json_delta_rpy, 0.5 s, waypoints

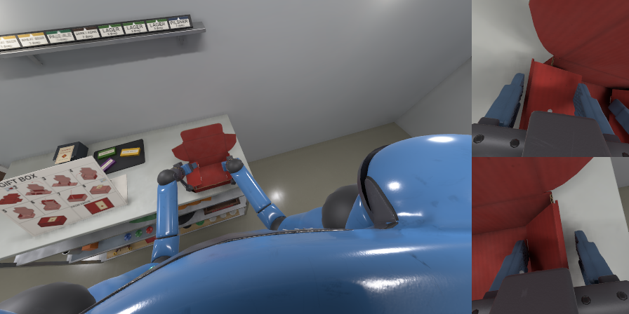R 553 -117 41, 59 0 -81, 1 -100 0, 62. L 560 104 85, 57 -28 -77, 1 -94 35, 67. Base. Head -17 58. Camera 96 -20 846, 51 -16 -85, -29 -96 0

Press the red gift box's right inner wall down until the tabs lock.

{"right": {"position": {"x": -3.6, "y": -1.0, "z": -7.2}, "rotation": {"roll": -0.8, "pitch": 1.2, "yaw": 0.3}}, "left": {"position": {"x": 0.4, "y": -0.2, "z": -0.5}}, "base": {"forward": 0.1, "left": 0.1, "turn_left": 0.0}}
